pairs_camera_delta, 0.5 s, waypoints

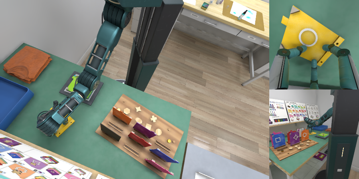R -440 203 777, -15 43 89, 77 61 -17, 52, tips 0 -33 152, 32 18 153, -29 17 153. Base. Camera 863, 15 -43 -89

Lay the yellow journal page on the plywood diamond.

position x=-37 y=-32 z=+2 rotation rx=-1.9 ry=+5.0 rz=+11.0 grip=-2 thumb thumb_x=+0 thumb_y=-1 thumb_z=+0 index index_x=-4 index_y=-3 index_z=-1 middle middle_x=+0 middle_y=+0 middle_z=+0 | base forward=+0 left=+0 turn_left=+0.0
